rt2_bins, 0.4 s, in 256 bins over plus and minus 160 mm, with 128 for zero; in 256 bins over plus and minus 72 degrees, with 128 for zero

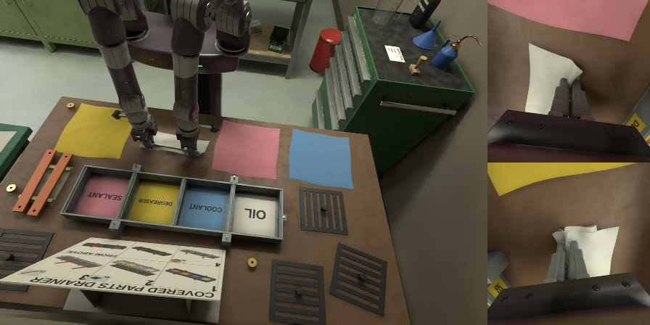R 382 -85 14, 0 0 -100, -100 0 0, 9. L 389 83 14, 1 0 -100, 100 0 1, 9. Base. Camera 916 264 812, -53 2 -85, -9 99 8

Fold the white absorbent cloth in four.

0 128 127 143 128 128 128 241 127 128 143 128 128 128 255 128 128 128
